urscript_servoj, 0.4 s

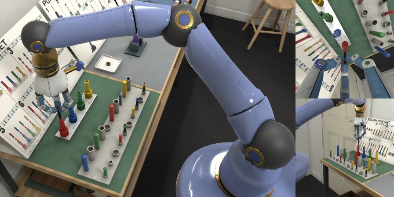R joints -147 -59 -115 72 -52 80 -92, 624 -5 150, 0 0 -100, -50 86 0, 5, tips 0 -10 146, 10 5 147, -10 5 147. Torso joints 532. Base. Camera 257 420 801, 15 -64 -75, -95 -31 7
servoj([-2.5683, -1.0244, -1.9989, 1.2490, -0.9135, 1.3966, -1.6029])
rq_move(246)
set_thumb([0.000, -0.010, 0.146])
set_index([0.010, 0.005, 0.147])
set_middle([-0.010, 0.005, 0.147])
set_torso([0.532])
set_base([0.000, 0.000, 0.0000])

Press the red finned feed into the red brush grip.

servoj([-2.5613, -1.0555, -2.0149, 1.2850, -0.9407, 1.3466, -1.5843])
rq_move(255)
set_thumb([0.000, -0.001, 0.142])
set_index([-0.002, -0.001, 0.140])
set_middle([0.002, -0.001, 0.140])
